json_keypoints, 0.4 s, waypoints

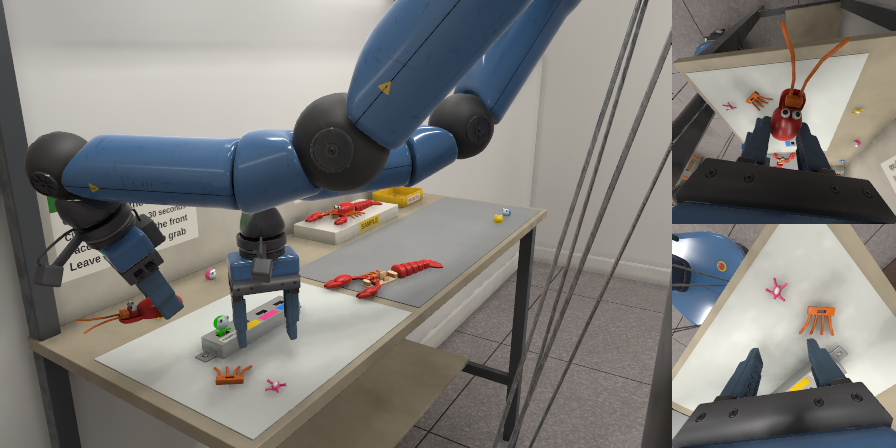R 469 119 47, 0 0 -100, 80 61 0, 63. L 578 203 120, -18 -42 -89, 85 -52 7, 37. Base. Camera 125 763 428, 33 -90 -29, -94 -34 -1
{"right": {"points": [468.8, 118.9, 167.1, 436.1, 93.7, 47.0, 502.0, 143.9, 47.1]}, "left": {"points": [600.4, 252.6, 227.0, 602.5, 187.8, 122.1, 554.4, 217.4, 118.2]}, "base": [0.0, 0.0, 0.000]}

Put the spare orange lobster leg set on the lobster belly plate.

{"right": {"points": [502.7, 141.3, 176.9, 465.0, 124.0, 57.0, 540.4, 158.0, 56.9]}, "left": {"points": [627.1, 264.5, 237.2, 631.7, 200.4, 133.2, 592.4, 224.8, 126.9]}, "base": [0.0, -0.1, 0.000]}
